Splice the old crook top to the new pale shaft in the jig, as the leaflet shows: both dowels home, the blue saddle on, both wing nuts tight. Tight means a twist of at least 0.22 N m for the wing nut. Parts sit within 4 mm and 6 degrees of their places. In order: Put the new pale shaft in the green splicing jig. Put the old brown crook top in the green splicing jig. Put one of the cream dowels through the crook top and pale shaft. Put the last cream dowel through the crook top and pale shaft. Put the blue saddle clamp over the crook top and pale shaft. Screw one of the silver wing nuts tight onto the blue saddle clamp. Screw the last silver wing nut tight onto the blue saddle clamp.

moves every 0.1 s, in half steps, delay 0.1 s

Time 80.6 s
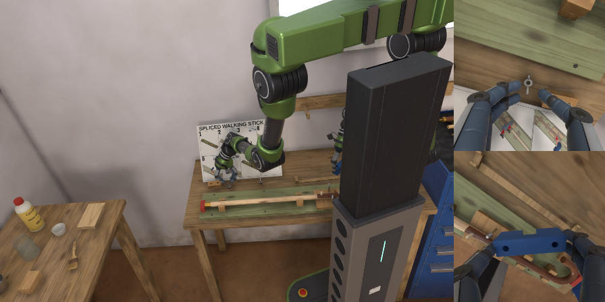C537 R592756542503600501575497566102t500442645i512561647m488560647e635694473 L457779562500600500401500483026t500522646i512479646m488479646e508693491

R446502432498454501500
R452504436498454501500
R456506440499454503500
R461508447499454503500
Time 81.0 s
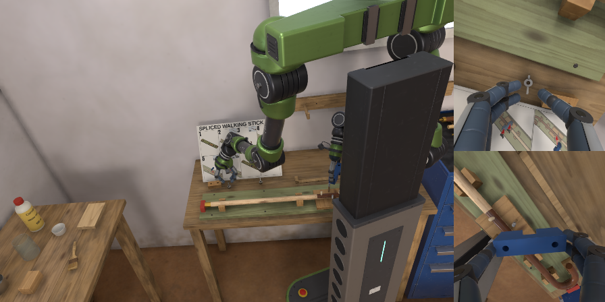C537 R583757530503600502553497585102t500442645i512561647m488560647e642694475 L457779562500600500401500483026t500522646i512479646m488479646e508693491

R465508452498454501500
R472510460498454501500
R479510465496454502500
R485510474496460502500
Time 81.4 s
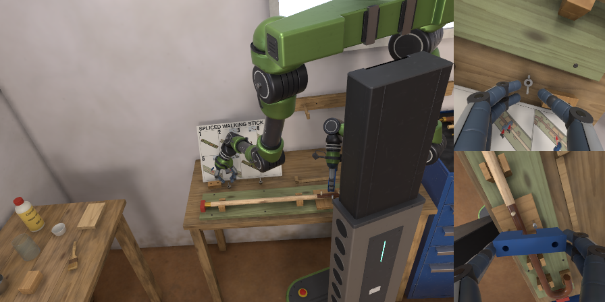C537 R577759522502600502527497596102t500442645i512561647m488560647e645694480 L457779562500600500401500483026t500522646i512479646m488479646e508693491

R490508480496466502500
R496506486498474501500
R498504490498482501500
L501498497
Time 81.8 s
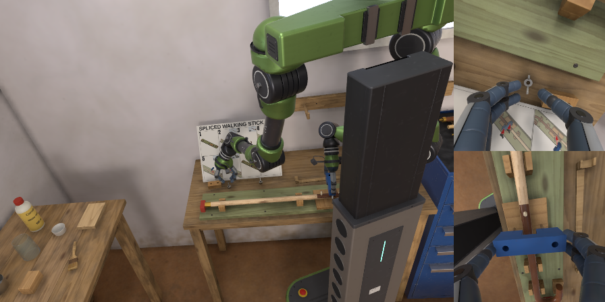C537 R575760519501600501507499600102t500442645i512561647m488560647e644695483 L457779562500600500401500483026t500522646i512479646m488479646e508693491

hold
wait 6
R501500497
R501502497
R502504495501500502500
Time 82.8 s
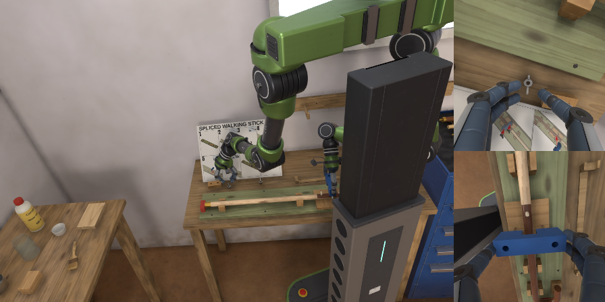C537 R575761518501600500504500600102t500442645i512561647m488560647e643695484 L457779561500600500401500483026t500522646i512479646m488479646e508693491

R502504495
R502506495
R503506497501500502500
R503506497
